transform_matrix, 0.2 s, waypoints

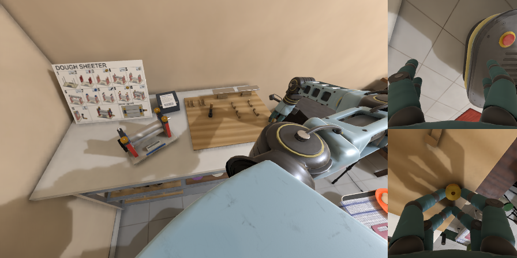R 133 -709 825, 0 0 -100, -9 -100 0, 19, tips 18 -16 130, 19 19 130, -19 4 131, -19 -7 131. L 92 290 374, 0 0 -100, 0 -100 0, 112, tips 19 66 131, 19 -66 131, -19 -66 131, -19 66 131. Base. Head -44 52. Camera 104 -55 1355, 45 -43 -78, -70 -72 0
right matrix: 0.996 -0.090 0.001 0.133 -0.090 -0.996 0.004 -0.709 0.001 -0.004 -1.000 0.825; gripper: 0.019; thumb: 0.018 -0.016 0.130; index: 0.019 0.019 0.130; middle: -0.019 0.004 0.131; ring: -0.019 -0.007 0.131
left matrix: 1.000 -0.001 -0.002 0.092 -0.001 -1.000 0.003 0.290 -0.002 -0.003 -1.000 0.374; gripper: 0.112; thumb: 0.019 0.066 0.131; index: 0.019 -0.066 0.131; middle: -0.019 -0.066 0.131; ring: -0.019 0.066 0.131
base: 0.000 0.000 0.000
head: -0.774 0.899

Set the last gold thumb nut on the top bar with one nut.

right matrix: 0.996 -0.090 0.001 0.134 -0.090 -0.996 0.004 -0.707 0.001 -0.004 -1.000 0.825; gripper: 0.003; thumb: 0.018 0.006 0.119; index: 0.019 -0.015 0.112; middle: -0.019 -0.028 0.106; ring: -0.019 0.026 0.107
left matrix: 1.000 -0.001 -0.002 0.092 -0.001 -1.000 0.002 0.290 -0.002 -0.002 -1.000 0.374
